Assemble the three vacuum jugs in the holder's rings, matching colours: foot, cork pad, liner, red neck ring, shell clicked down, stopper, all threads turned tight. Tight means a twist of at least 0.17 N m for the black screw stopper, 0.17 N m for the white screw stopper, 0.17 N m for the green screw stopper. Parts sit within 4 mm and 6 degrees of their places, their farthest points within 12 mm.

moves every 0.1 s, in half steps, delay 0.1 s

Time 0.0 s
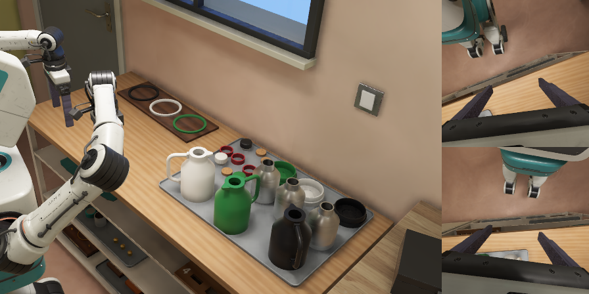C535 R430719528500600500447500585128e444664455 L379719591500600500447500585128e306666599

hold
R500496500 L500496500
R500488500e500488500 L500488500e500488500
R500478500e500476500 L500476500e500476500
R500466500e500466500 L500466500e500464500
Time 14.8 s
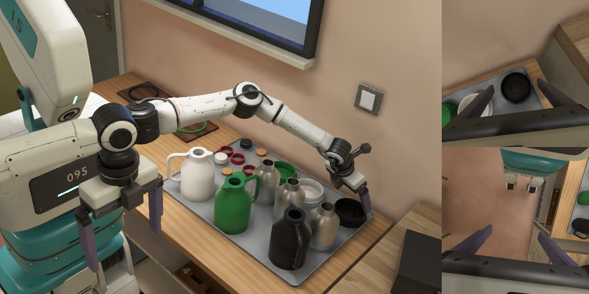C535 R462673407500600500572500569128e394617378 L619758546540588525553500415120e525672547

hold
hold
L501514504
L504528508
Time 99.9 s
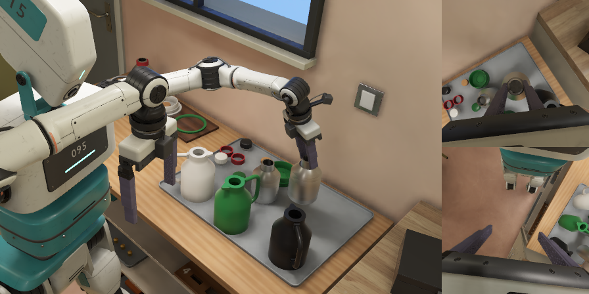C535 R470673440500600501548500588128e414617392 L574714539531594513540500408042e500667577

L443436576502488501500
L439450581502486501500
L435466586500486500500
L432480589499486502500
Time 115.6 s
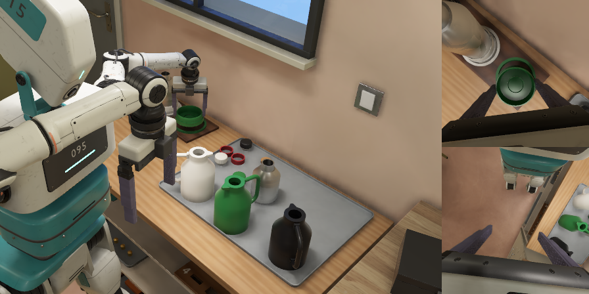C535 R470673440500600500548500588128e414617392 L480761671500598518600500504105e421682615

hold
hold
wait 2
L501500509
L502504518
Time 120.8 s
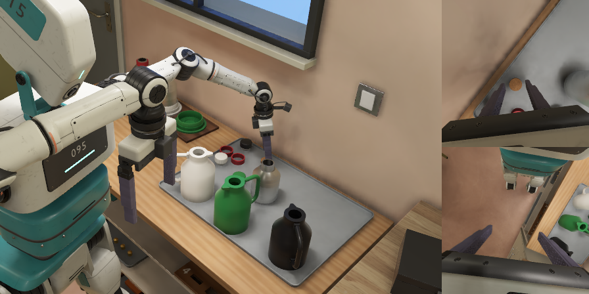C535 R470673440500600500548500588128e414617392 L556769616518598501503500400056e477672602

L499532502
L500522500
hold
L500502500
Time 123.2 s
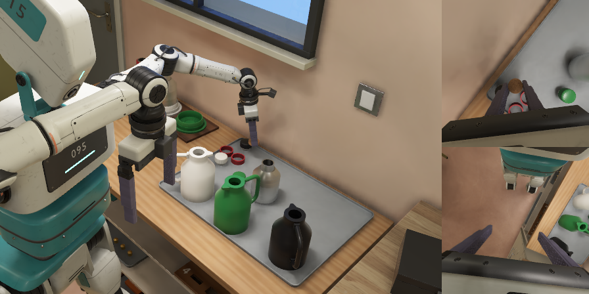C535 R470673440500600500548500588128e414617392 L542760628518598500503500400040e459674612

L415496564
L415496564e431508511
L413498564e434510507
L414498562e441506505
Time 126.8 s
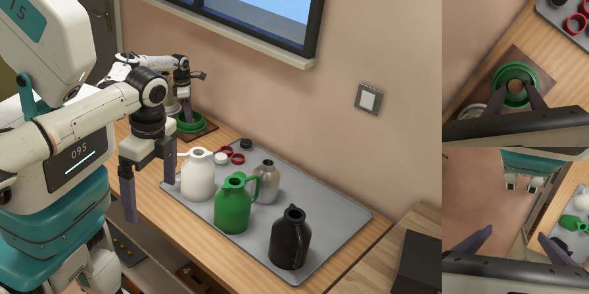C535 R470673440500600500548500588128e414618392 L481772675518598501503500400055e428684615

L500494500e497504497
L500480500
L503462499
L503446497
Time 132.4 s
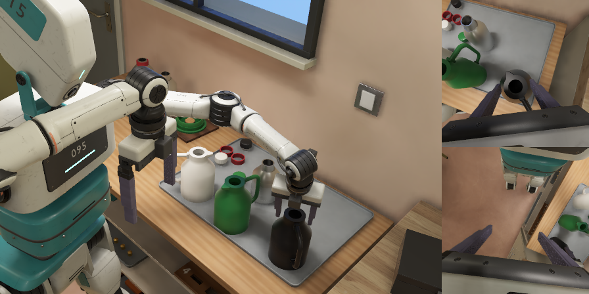C535 R470673440500600500548500588128e414617392 L563739501511594532595500469080e510674539

L500500500500500500473
hold
hold
hold
hold
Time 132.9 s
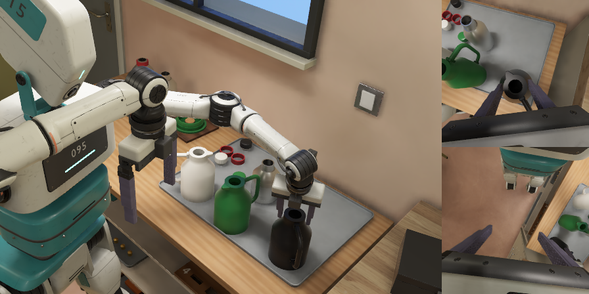C535 R470673440500600500548500588128e414617392 L563739501511594532595500469070e510674539

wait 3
L500486500
L501470503
L503452509
L508444522
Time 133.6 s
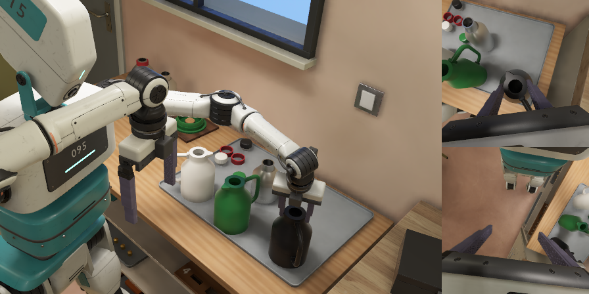C535 R470673440500600500548500588128e414617392 L563737501511594532595500469062e510673540

L518446548500502500500
L525454576500504500500
L529454590500504500500
L530450592500504500500
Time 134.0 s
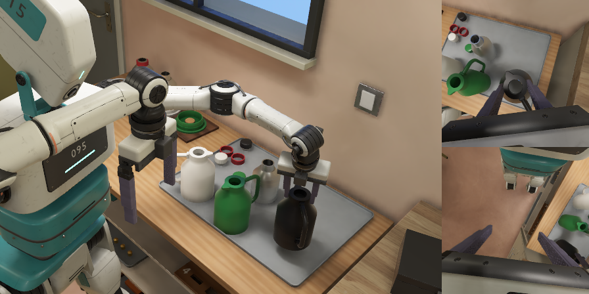C535 R470673440500600500548500588128e414617392 L567726511511594531594500467062e510668546

L526448593500506500500
L521446596500506500500
L514444596500504500500
L510442594502504501500
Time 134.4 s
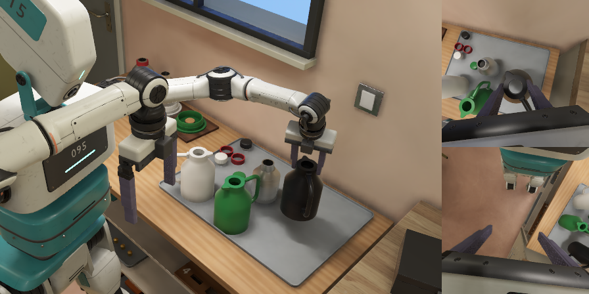C535 R470673440500600500548500588128e414617392 L572716529512594531593500464062e507664558

L507440593503506499500
L501440591501506498500
L492446592500506500500
L485454594500506500500
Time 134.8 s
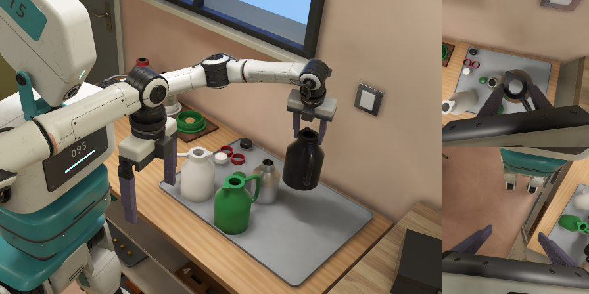C535 R470673440500600500548500588128e414617392 L575702552514594530591500459062e503659568

L472474594500506500500
L462490595500506500500
L453498596502506501500
L445500593502508501500
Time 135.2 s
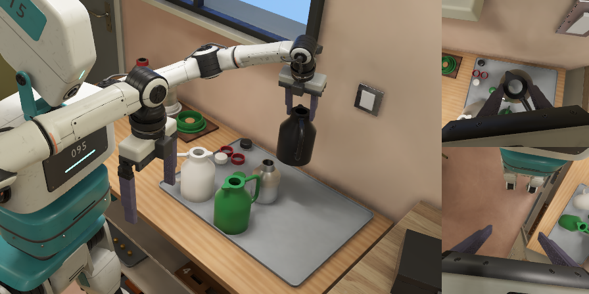C535 R470673440500600501548500588128e414617392 L570696573515594529589500455062e496659582

L440500583500508500500
L435500573500506500500
L426500570499504502500
L421500566499506502500
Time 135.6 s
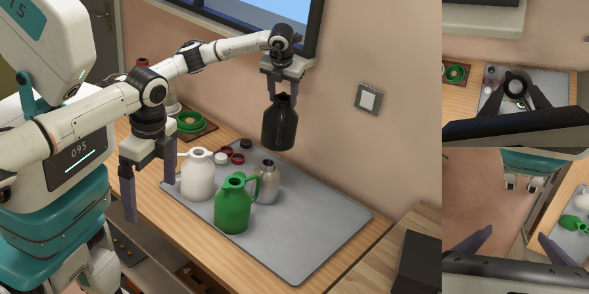C535 R470673440500600500548500588128e414617392 L557696592517594529587499450062e483664598

L427502553
L437502542499504502500
L442502535499504502500
Re498500499 L434502539499504502500e432510528
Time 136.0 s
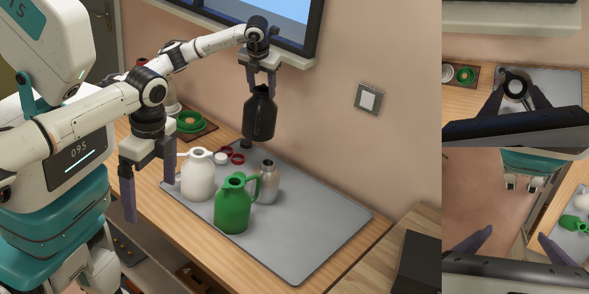C535 R470673440500600500548500588128e414617392 L542696605518594528585500447062e468670608

L425504542500504500500e418502531
L435502535e427496524
L459500522500502500500e451492515
L482500511e477492507
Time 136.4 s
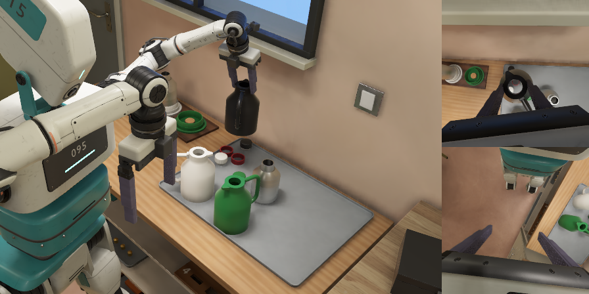C535 R470673440500600500548500588128e414617392 L529697612519594528583500444062e452671614

L495500503e493496502
Le502500501
hold
L500498500
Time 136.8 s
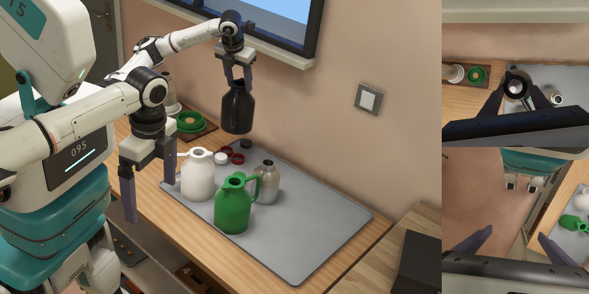C535 R470673440500600500548500588128e414616392 L525697615519594528583500444062e449670615

B500500492
B500500477
R499500497 B500500459
L502498494 B500500446
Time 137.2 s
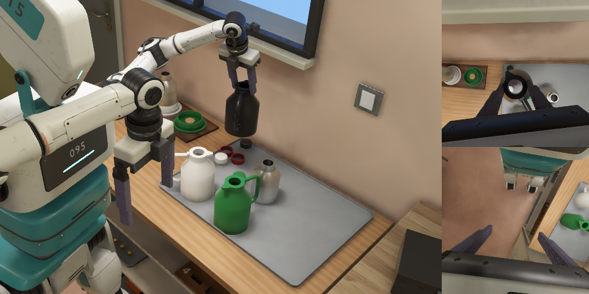C535 R468673437500600500552500586128e411616391 L530697609520594527580500440062e453670613

B500500439
B500500440
B500500447
B499500461
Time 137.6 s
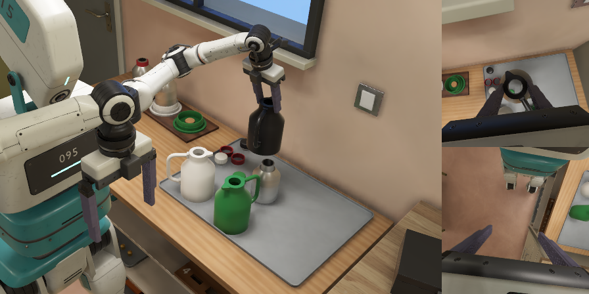C535 R458673425500600500565500576128e393617389 L547697585524594523570500428062e473670600

B499500480
L499500504 B496500495
R501500503 L498500506 B486500501
B472500501
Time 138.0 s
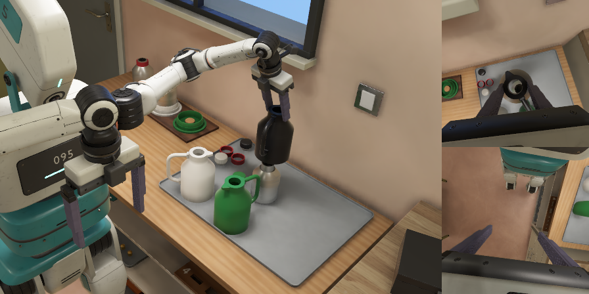C535 R452673421500600501570499571128e385617390 L553698574526594522564500423062e481670595

B458500500
B448500500
B442500499
B439500499
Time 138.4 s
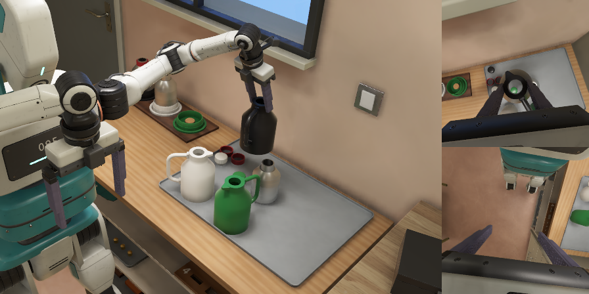C535 R439673435500600500570500571128e373617402 L539697588526594522564500423062e468670606

B440500499
B445500500
B454500500
B465500500
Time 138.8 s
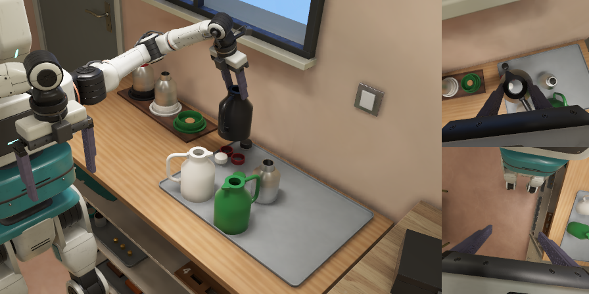C535 R420673453500600500570500571128e355617420 L521697606526594521564500423062e450670624

B479500500
B492500501
B500500508
B502500522
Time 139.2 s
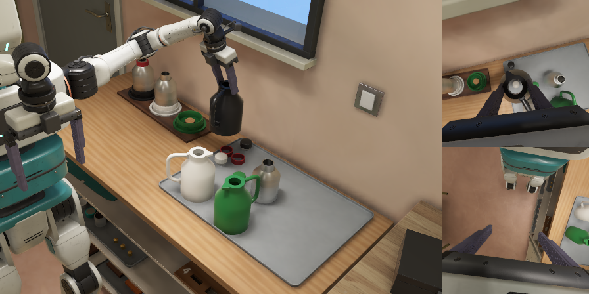C535 R415673459500600500570500571128e347616427 L515697612526594521564500423062e442670632

B501500537
R499498504 L496498505 B500500550
L496498505 B499500560
R501500503 B499500567
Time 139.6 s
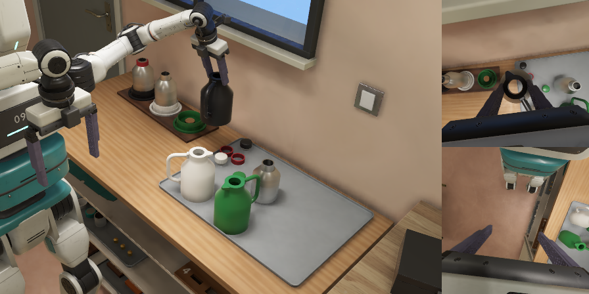C535 R424673466500600500561500579128e358617427 L504697630523594525573500432062e432670640

B499500571
B500500572
B500500570
B500500564
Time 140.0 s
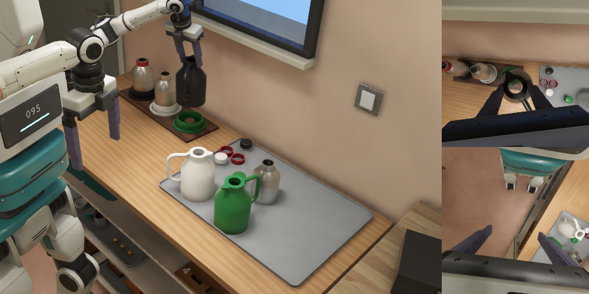C535 R435673483500600500542500591128e379616430 L479697660517594529586500449062e406670654

B500500555
B500500544
R501500498 B500500531
L503498499 B500500517
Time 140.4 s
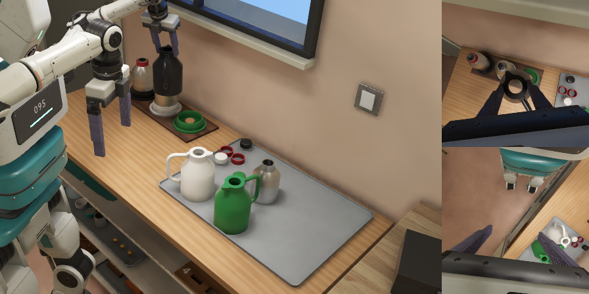C535 R442673496500600500528500596128e396616436 L457697678513594531593500463062e384670661

R499500496 L503498497
hold
hold
hold
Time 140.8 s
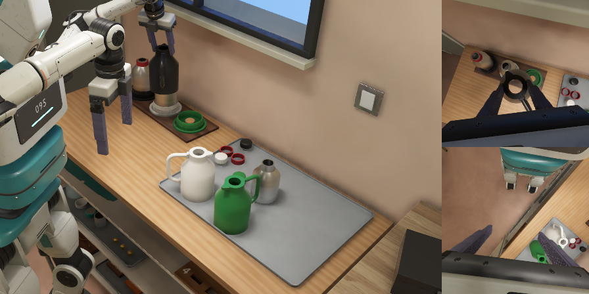C535 R442673497500600500526500597128e398617437 L454697679512594531594500465062e381670662

L500500500
hold
hold
L497484503
Re500500500 L494470511500502500500e500484500
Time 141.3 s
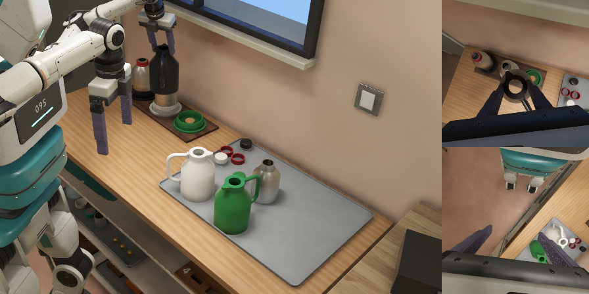C535 R442673497500600500526500597128e398617437 L455697679512594531594500465062e381670662

L483462530500506500500e482470498
L469462555500510500500e461464495
L458474574500514500500e448456491
L452486585500518500500e441454487
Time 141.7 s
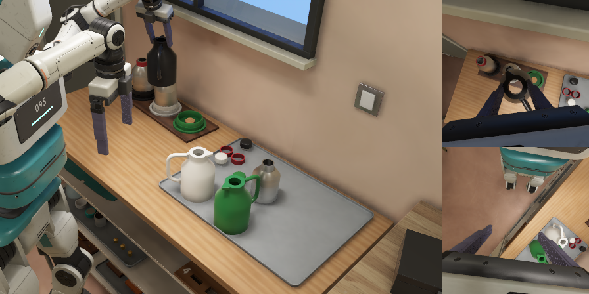C535 R442673497500600500526500597128e399616436 L451690686513594531592500461062e378664661

L450490593501520498500e444452483
L447492596503518499500
L446494598502518501500
L448496598502520501500
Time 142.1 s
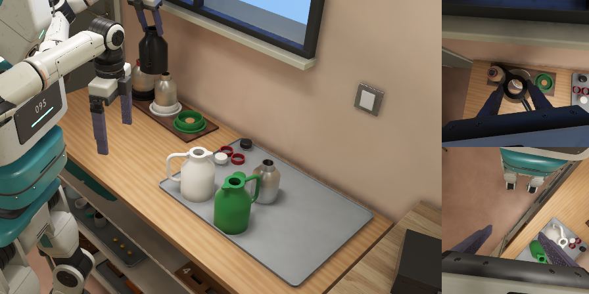C535 R442673497500600500526500597128e398617437 L442688703517594528586499450062e367656659

L448498598502520501500
L447498594502518501500
L457502578500516500500
L468508559502512501500
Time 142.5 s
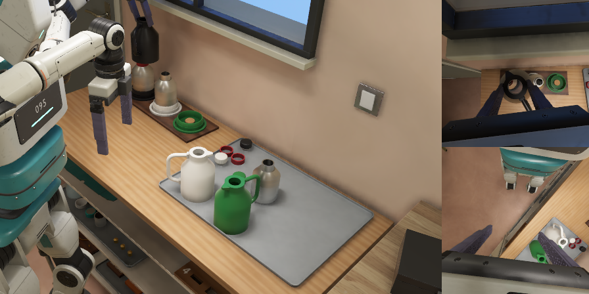C535 R442673497500600500526500597128e398617437 L431687725521594526578500438062e370654659

L485518533502506501500
L496524511
L500518500
hold
